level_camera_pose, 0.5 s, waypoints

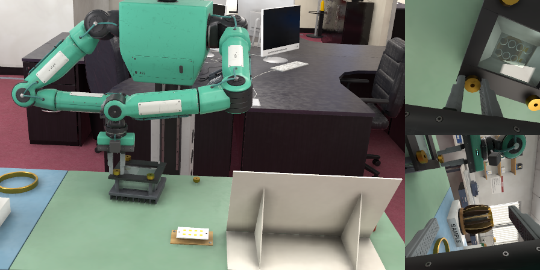R -320 625 1741, -13 0 -99, 0 -100 0, 110. L -244 700 1504, -1 100 0, 100 1 4, 24. Base. Camera 805, 1 35 93, 100 -4 0
R420656685487500401500400500110 L439675626499600500600501504024 B500500500

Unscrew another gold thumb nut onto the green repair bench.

L439674626500600500533500594000
